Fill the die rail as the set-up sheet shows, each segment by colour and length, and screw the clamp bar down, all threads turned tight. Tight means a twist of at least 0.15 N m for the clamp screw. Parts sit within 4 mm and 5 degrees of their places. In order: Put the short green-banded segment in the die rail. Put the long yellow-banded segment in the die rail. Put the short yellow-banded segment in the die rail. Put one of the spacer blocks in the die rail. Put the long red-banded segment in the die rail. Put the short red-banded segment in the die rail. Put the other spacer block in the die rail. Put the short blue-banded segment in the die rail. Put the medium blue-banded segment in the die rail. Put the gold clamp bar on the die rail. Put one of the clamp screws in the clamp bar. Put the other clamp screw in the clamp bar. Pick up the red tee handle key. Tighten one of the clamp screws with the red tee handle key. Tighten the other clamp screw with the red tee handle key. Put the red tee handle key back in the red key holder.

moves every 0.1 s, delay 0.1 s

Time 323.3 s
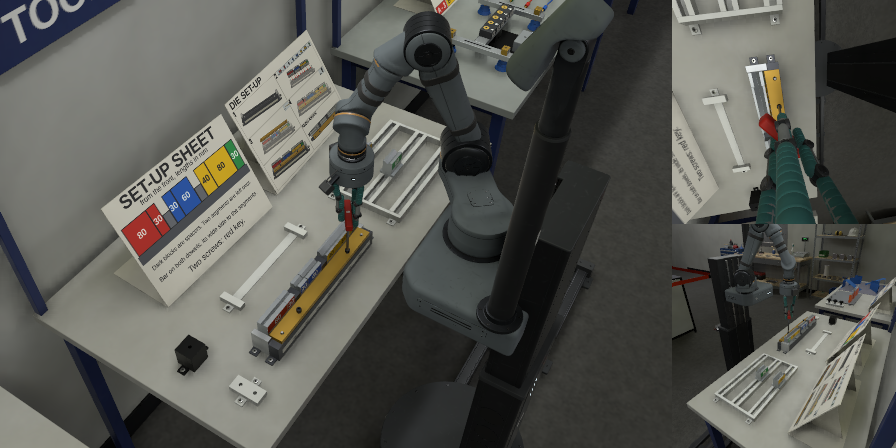C547 R510810549500600499600499494027e544688547

R499500499501558500500
R498500499500558500500
R498500500500558500500
R498500500500553500500
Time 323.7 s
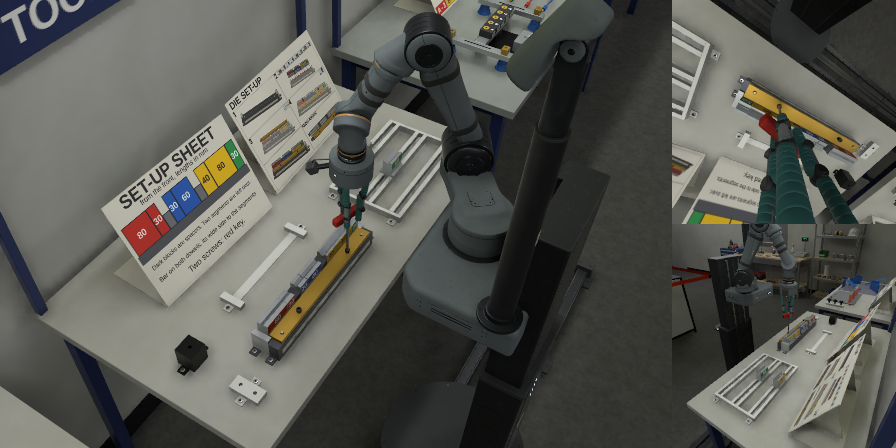C547 R509810548500600499558500418027e544688547

R499500501501533500500
R500500501501511500500
R500500501
hold
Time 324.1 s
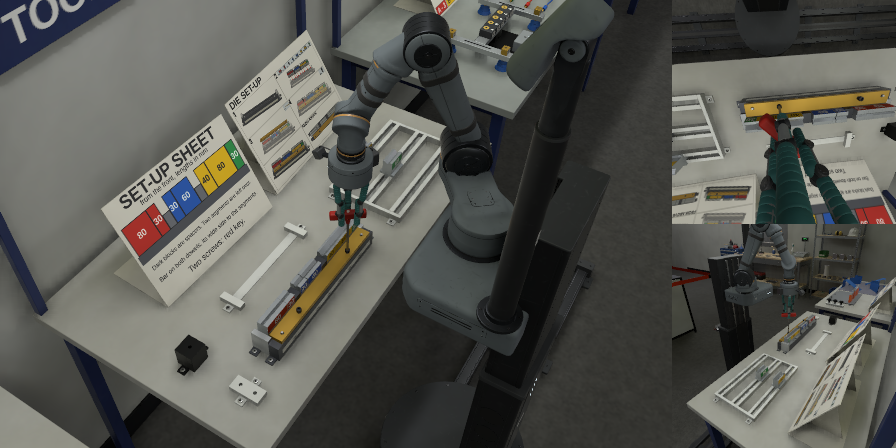C547 R509810548500600499510500401027e544688547

R500499501
R500495501501494500500
R501492501501486500500
R501492501501468500500
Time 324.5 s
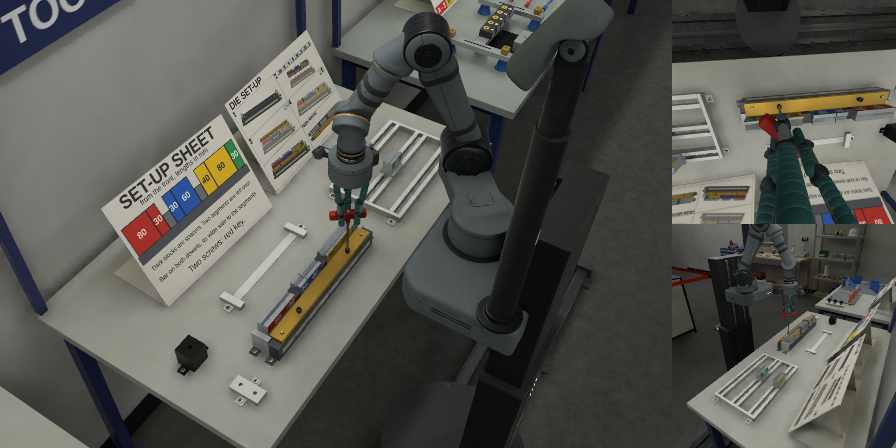C547 R509810548500600499514499401027e544688547

R502497500501451500500
R502500501500444500500
R502500501500443499500
R501500502500444500500
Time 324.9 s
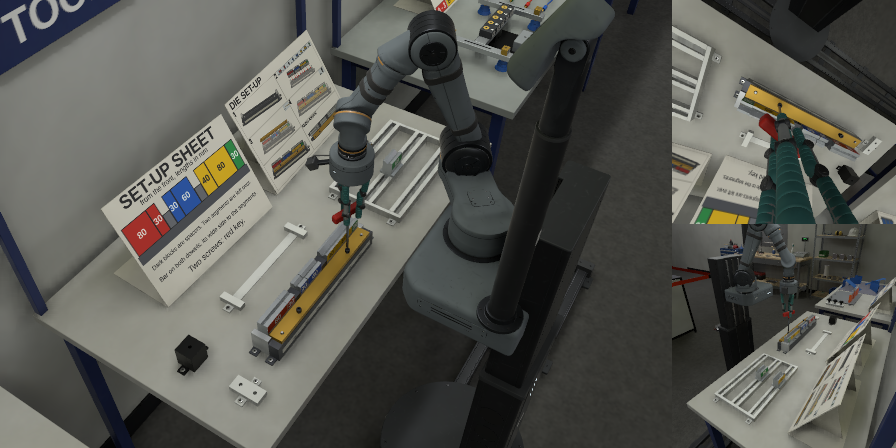C547 R509808548500600500571500430027e546687547

R501500502500444500500
R501500502500443500500
R500500502500443500500
R499500502500443500500
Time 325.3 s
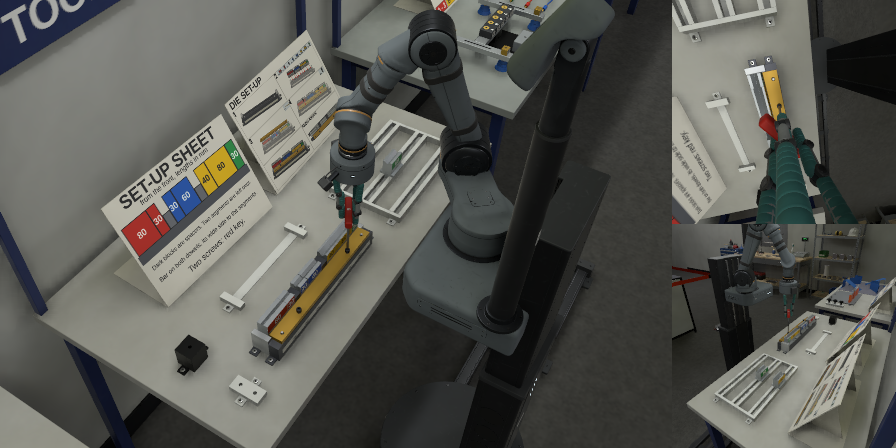C547 R510808549500600500600500510027e546687547

R499500502500443500500
R498500502500442500500e500502501
R498500502500442500500
R498499501501443500500
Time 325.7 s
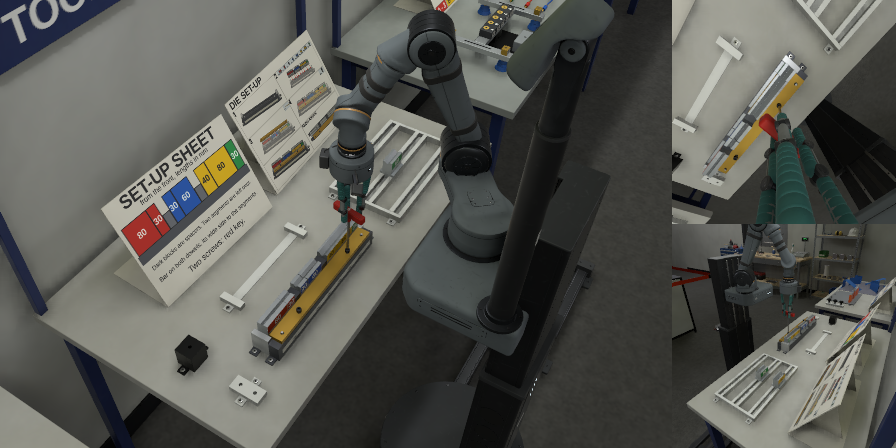C547 R509808550500600500556500583027e546688548

R497499500501443500500
R498500499500442500500
R498500499500442500500
R498500500500443500500
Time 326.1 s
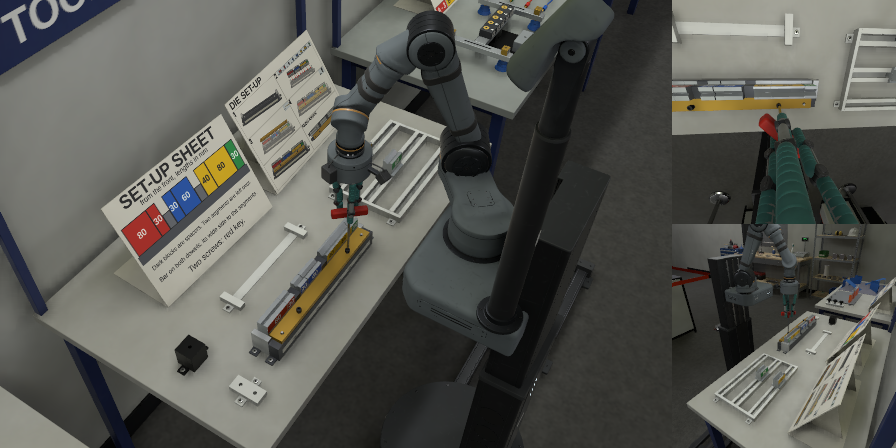C547 R508808550500600500471500596027e545688547

R498500499500443500500
R498500498500443500500
R499500497501442500500
R500500497501443500500
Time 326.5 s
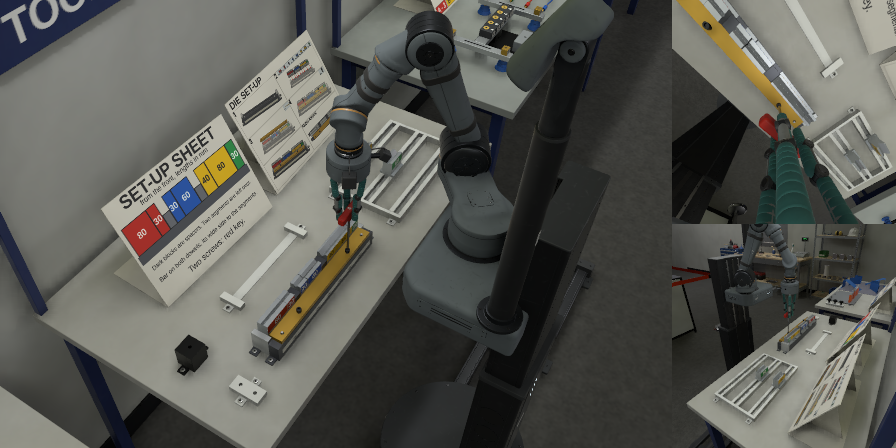C547 R508808550500600500408500539027e545688547

R500499498500443500500
R501499498500443500500
R501500499500447500500
R501500499500468500500
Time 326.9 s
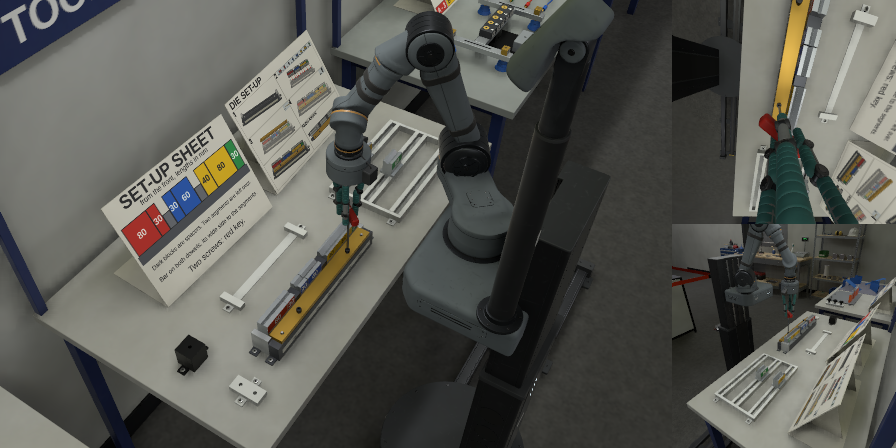C547 R508808549500600500412500453027e545688547

R500500500500489500500
R500500500
hold
R500500500500500500500
R500503499
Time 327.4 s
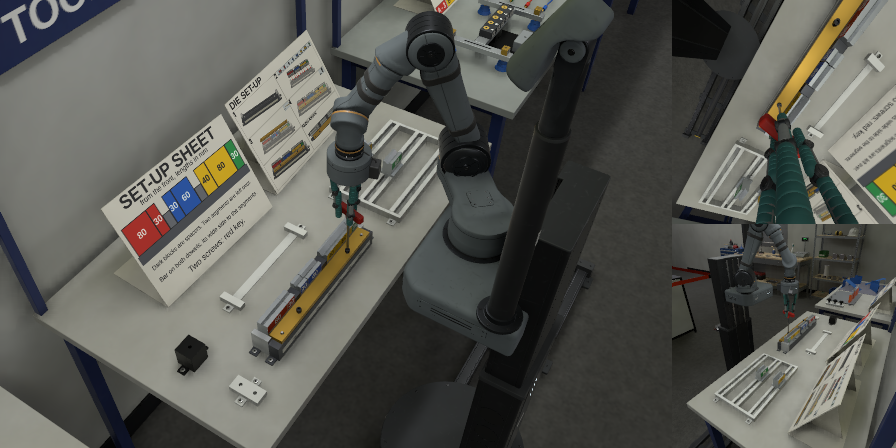C547 R508808548500600500429500430027e545688547

R500506499
R500506499
R500504500500503500500
R500502501500522500500
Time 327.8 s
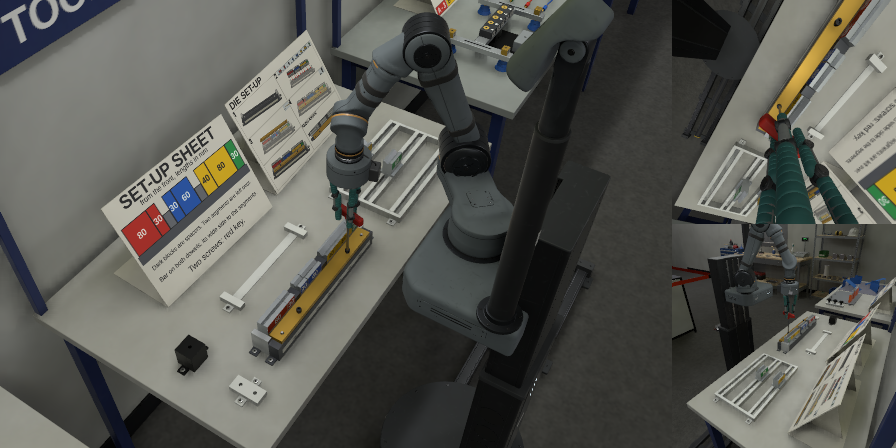C547 R508810548500600500429500430027e543688547

R499501501500543500500e501503501
R499500501500552500500
R500500502499553500500
R501500503499554500500
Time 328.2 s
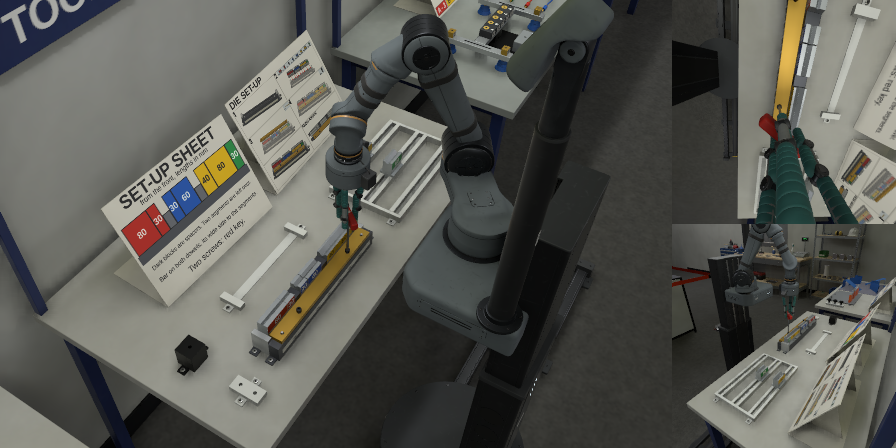C547 R507810548500600501403500477027e543689547

R501500503499554499500
R502500503500553499500
R502500503500554499500
R502500502500554500500
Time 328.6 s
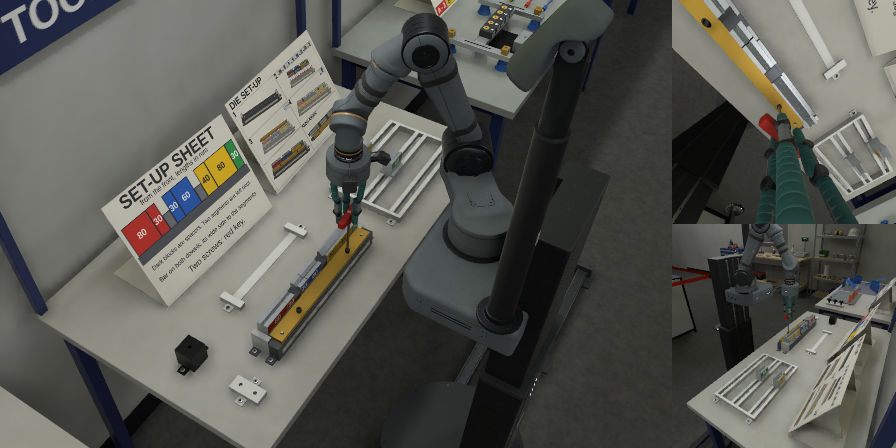C547 R508810550500600500417500556027e543689548

R501500502500554499500
R501500500500553499500
R501500499501554499500e503501499
R502500499501554500500
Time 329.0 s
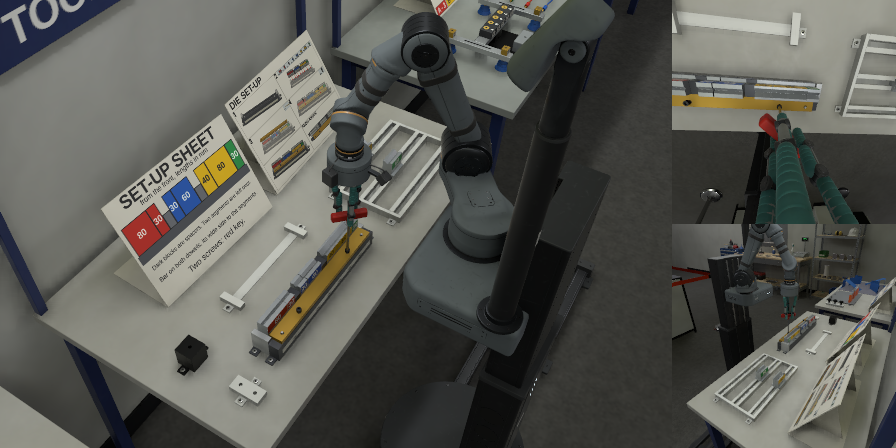C547 R508810550500600499485501599027e543689548

R503500500500554501500
R503500500499554501500
R501500500500554500500
R501500499500554499500
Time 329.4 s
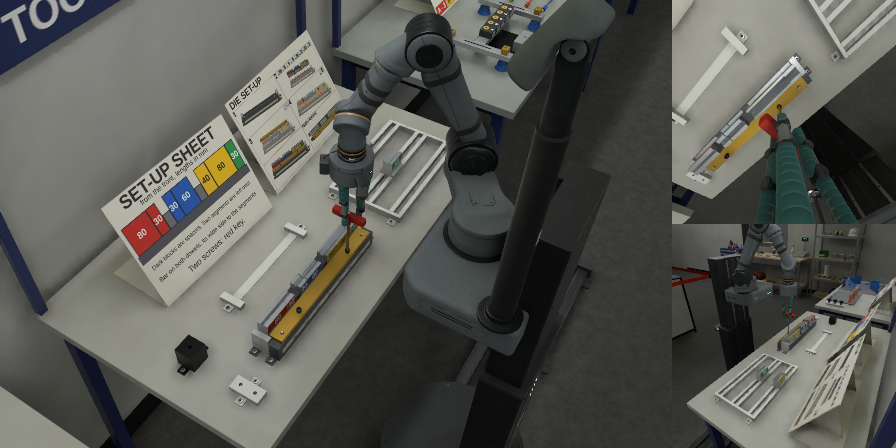C547 R510811550500600500563500577027e544689548

R501500498501554500500
R501500498501554500500
R500500499500553500500
R500500499500553500500
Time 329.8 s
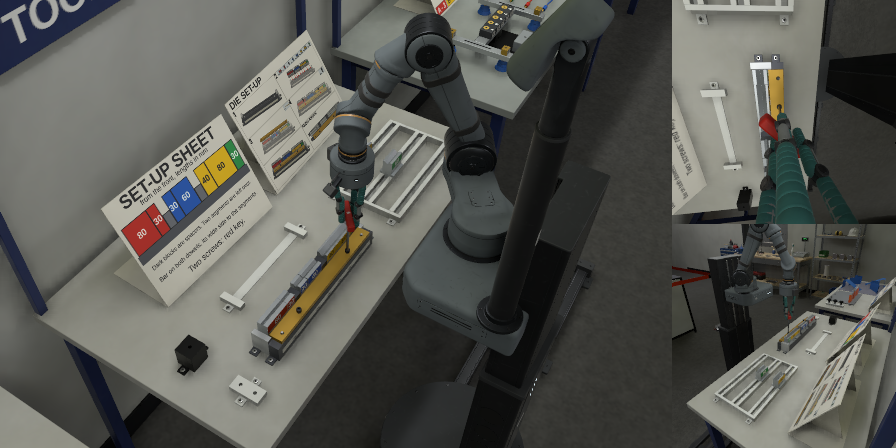C547 R510811549500600500600500506027e544689547

R500500499500554500500
R499500499501554499500
R498500499501554499500
R499500499500554499500
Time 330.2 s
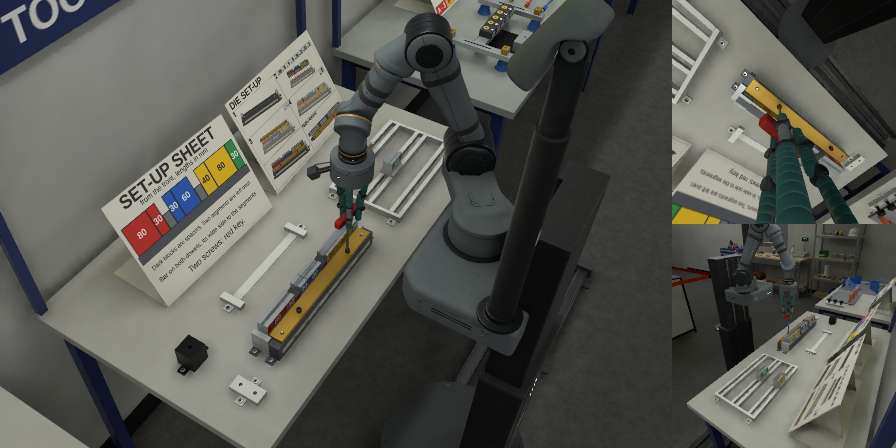C547 R509811548500600499572500431027e544689547

R499500500500550500500e502502500
R500500500500531500500
hold
hold
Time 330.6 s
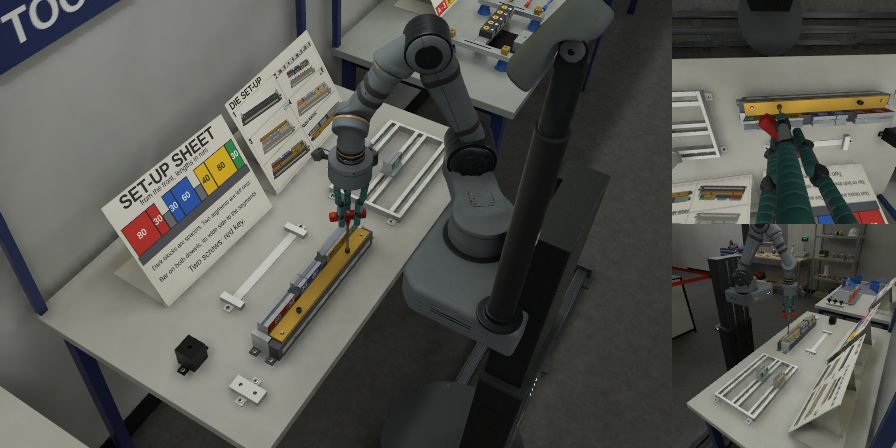C547 R509811548500600499512499401027e544689547

R500500500501500499500
hold
hold
R501496501500494499500
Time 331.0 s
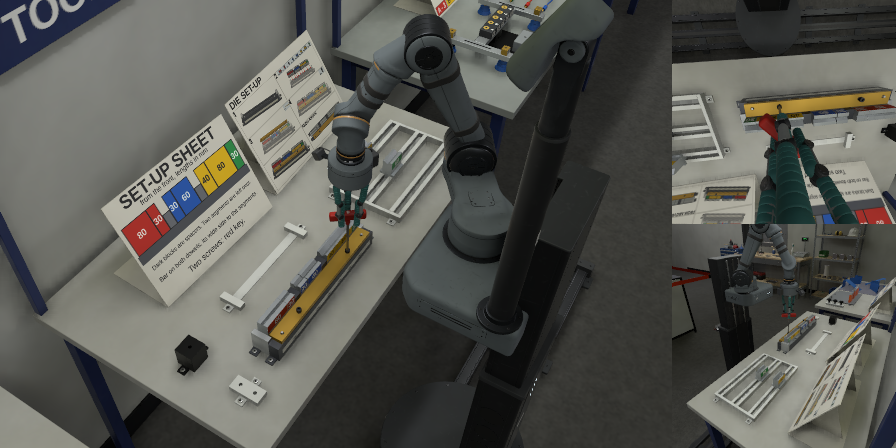C547 R509811548500600500511500401027e544689547

R501492501500485499500
R502492501501468500500
R502497500501452501500
R501500501500445500500
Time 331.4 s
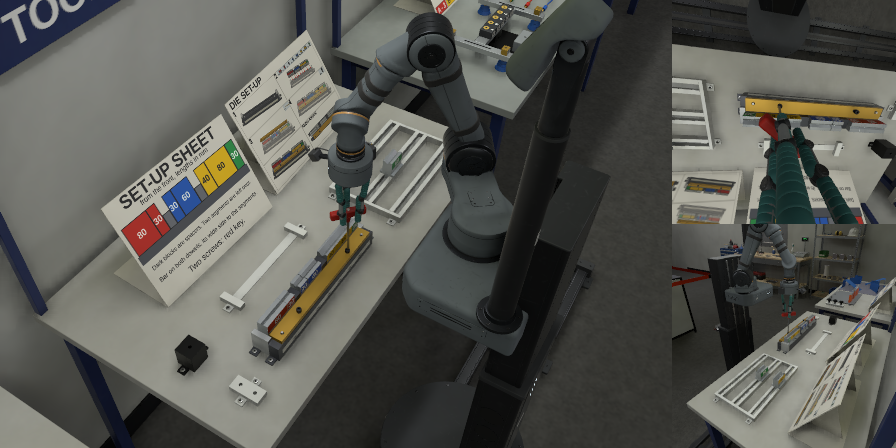C547 R509808548500600500537500407027e546688547

R501500502500443499500
R501500502500443500500
R501500502500444500500
R500500502500443500500
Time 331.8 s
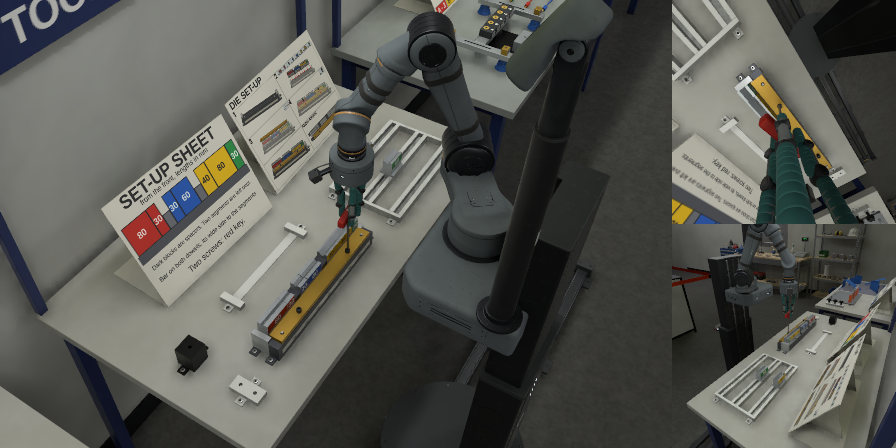C547 R510808549500600500595500467027e546688547

R499500502500443500500
R499500502500443500500
R499499502500443500500
R498499502500443500500
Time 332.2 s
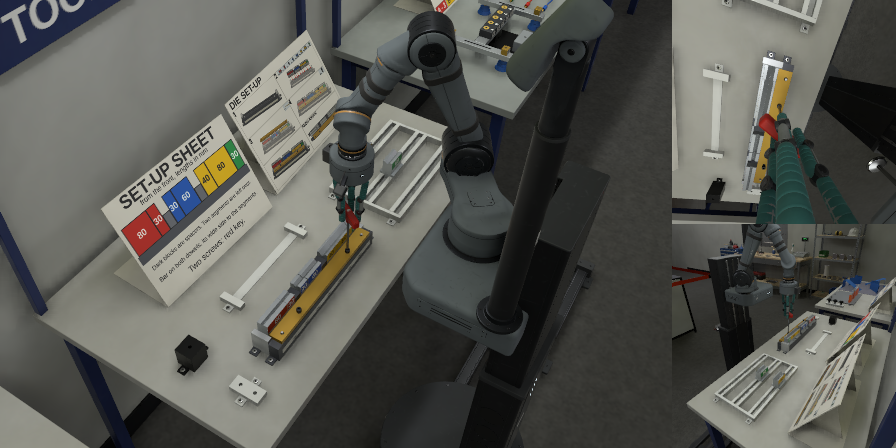C547 R510809550500600500586500552027e546688547

R498500501500443500500
R498500500500442500500
R498500500500443500500
R498500500500443500500
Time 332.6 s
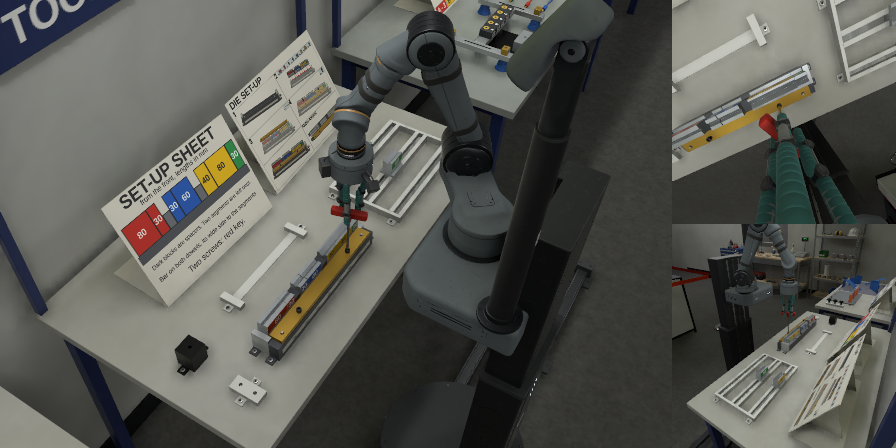C547 R509808550500600500515500599027e545688548

R498500500501443500500
R498500499501442500500
R498500498500443500500
R499500498500443500500
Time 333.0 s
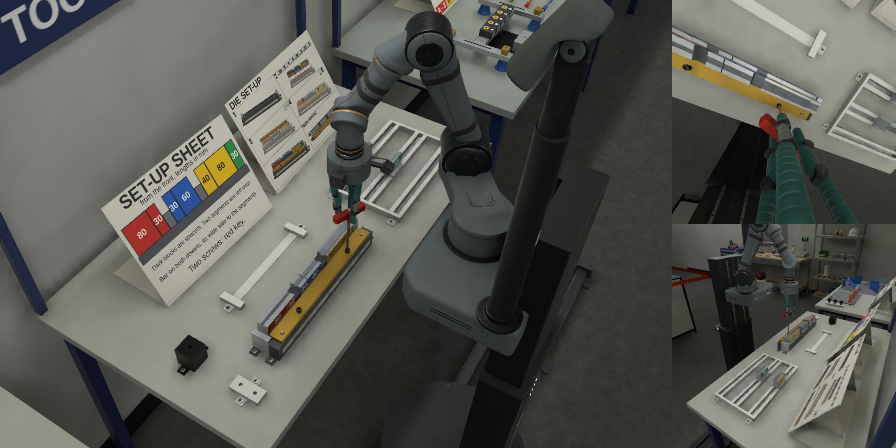C547 R508808550500600500433500574027e544688547

R500500498500442500500
R500500498500443500500
R500499498501443500500
R501499498501443500500
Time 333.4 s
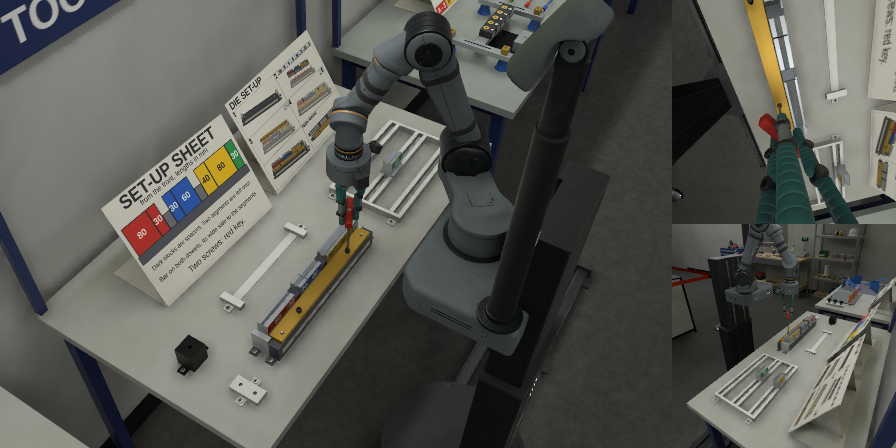C547 R508809549500600500400500496027e544688547

R501500498500446500500
R501500499500467500500
R500500500500489500500
hold
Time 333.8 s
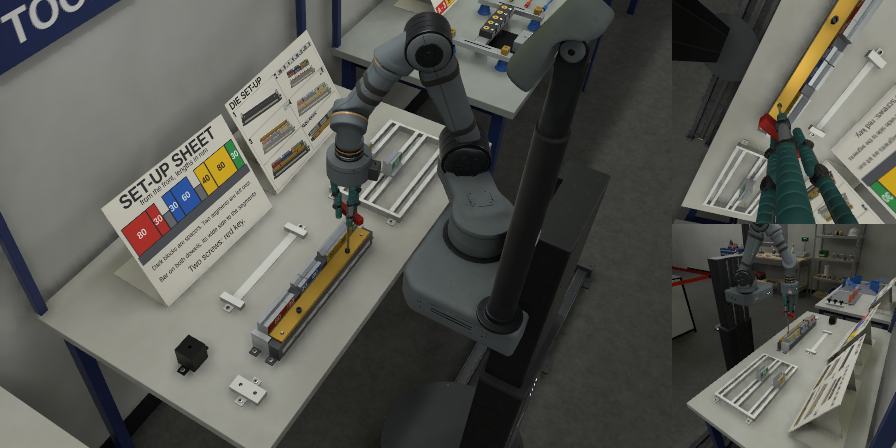C547 R508808548500600500428500431027e544688547

hold
R500502499
R500505499
R500506500e498504501
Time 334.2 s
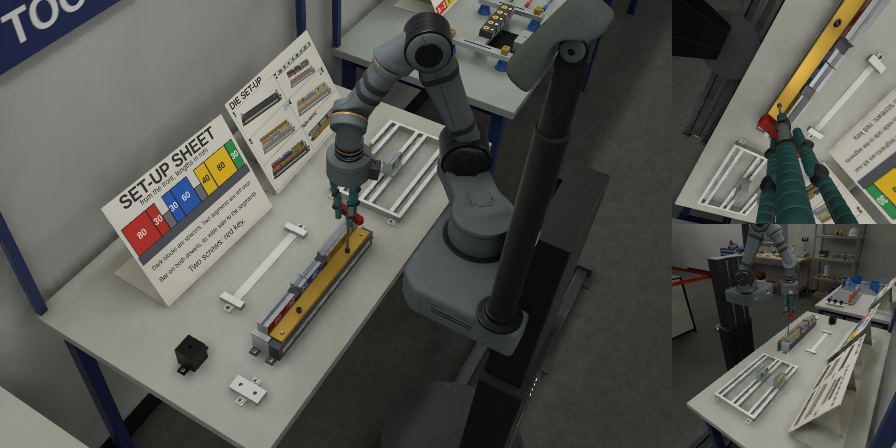C547 R508809548500600500429500430027e544688547

R500505500500503500500
R500502500500523500500
R499501501500544500500
R499501501499553500500
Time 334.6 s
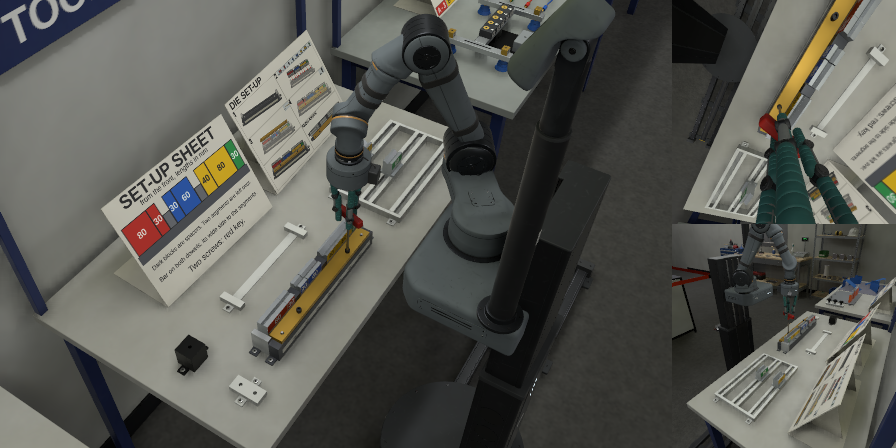C547 R508811548499600500419500441027e543689547

R500501501499554500500
R501501502499554500500
R501501503499554500500
R501501503499554500500
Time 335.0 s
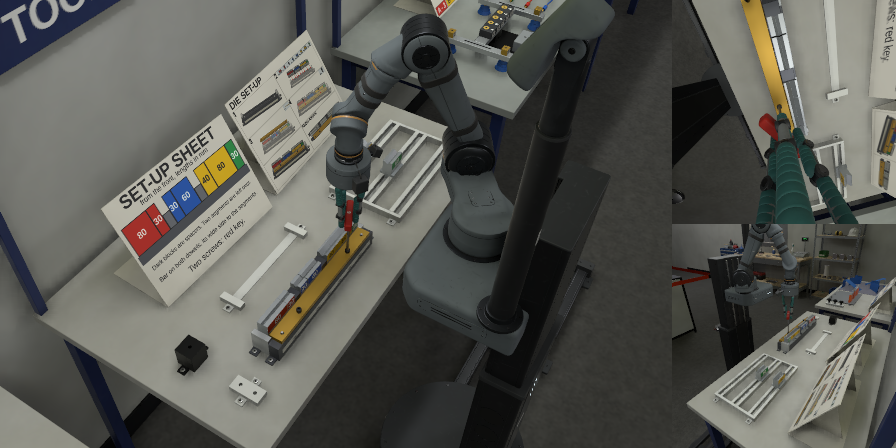C547 R508811549500600501402499518027e543689547

R501501503499554500500
R501501502499554500500
R501501502500554500500e502503501
R501501501500554500500
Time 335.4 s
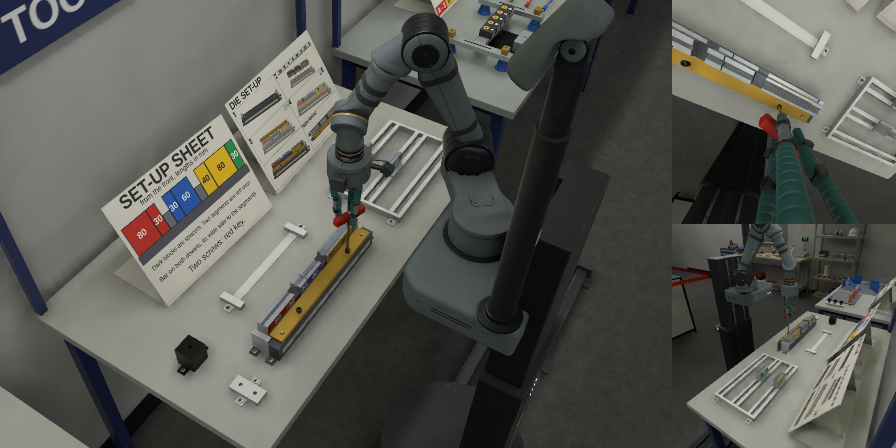C547 R508811550500600500447500585027e543689548

R501501500500554500500
R502501500500554501500
R502501500500554501500
R502501500500554500500
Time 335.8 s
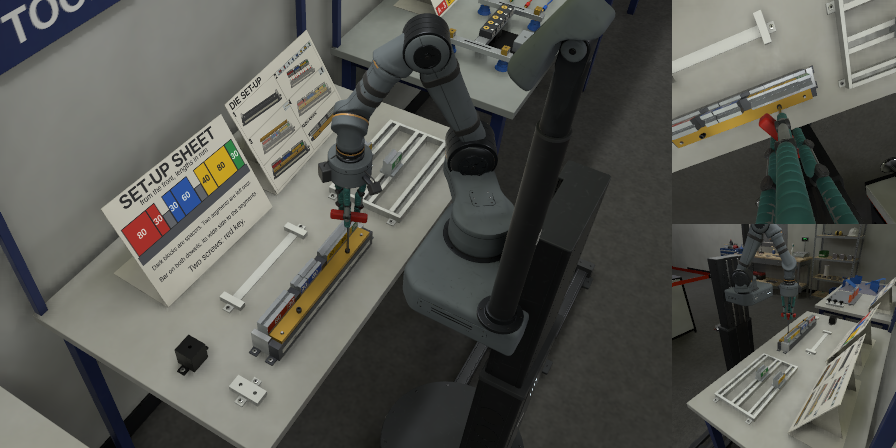C547 R509811550500600500527500596027e544689548

R501501499500554500500
R501501499500554500500
R501501499500554500500
R501501499500554500500
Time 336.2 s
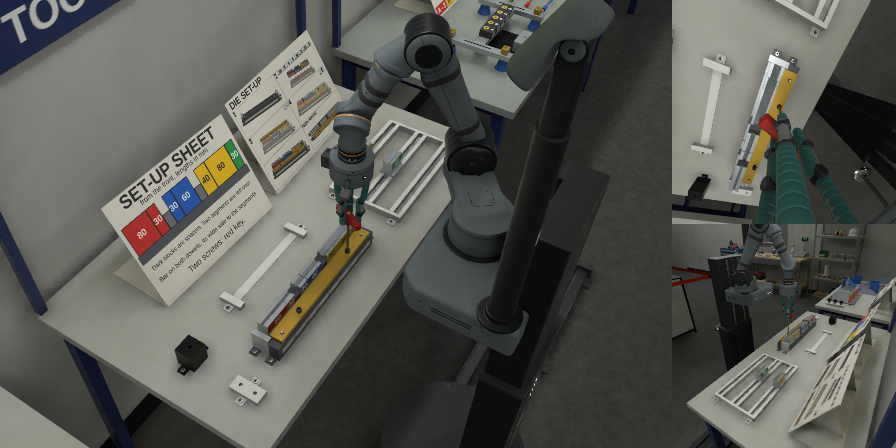C547 R510811549500600500590500545027e544689548

R500501498500554500500
R500501498500554500500e501503499
R499501498500553500500
R499501499500554500500
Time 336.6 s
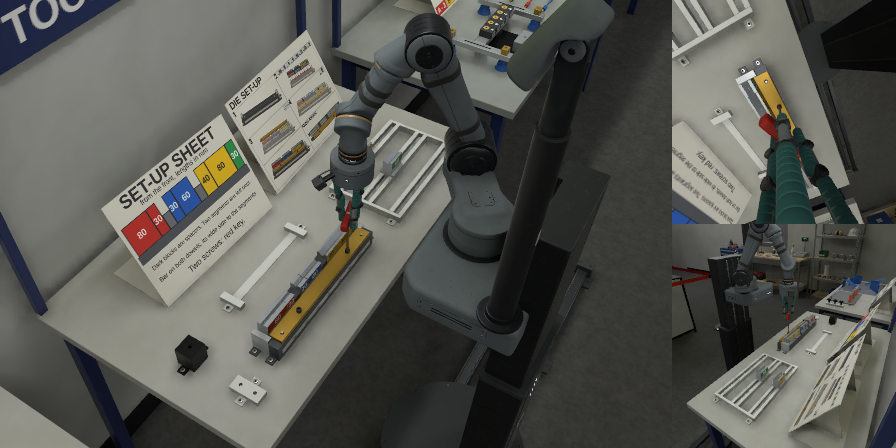C547 R510811549500600500597500474027e545689547

R499501499500554499500
R498501499500554499500
R499501499500550499500
R500501500500531500500
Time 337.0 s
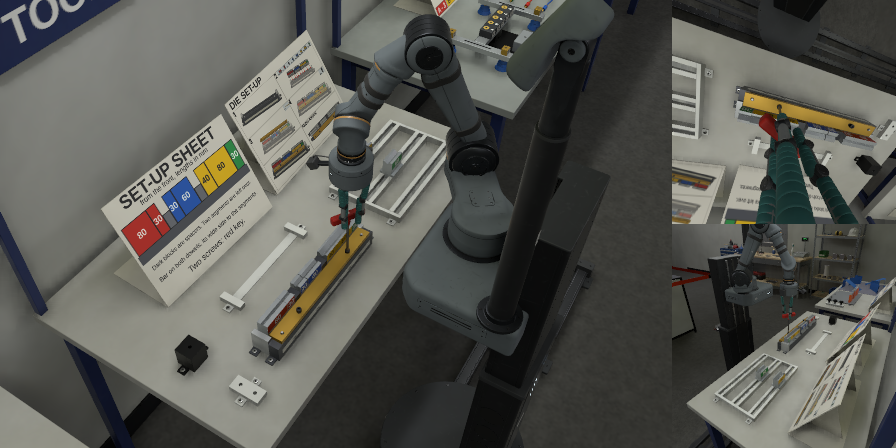C547 R509811548500600500536500407027e544689547

hold
hold
hold
R500496500500494499500
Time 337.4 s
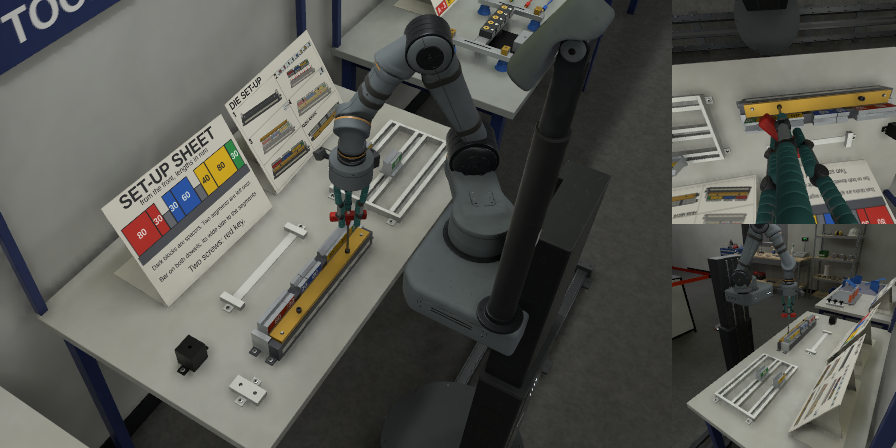C547 R509811548499600500510500400027e544689547

R501492500500485499500
R502492501500468499500
R502497501500451500500
R501500501500444500500
